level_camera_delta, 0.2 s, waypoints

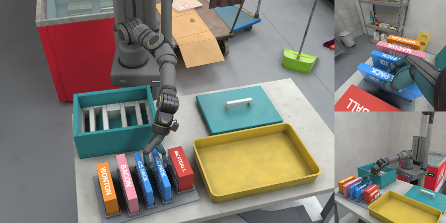R -29 971 709, 36 78 -51, -92 23 -30, 21, tips 13 22 104, 18 55 105, 4 56 105. Base. Camera 1072, 0 71 71, 100 0 0

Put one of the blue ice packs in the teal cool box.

R500500500500500500499t500500500i500497500m500501500 B500500500
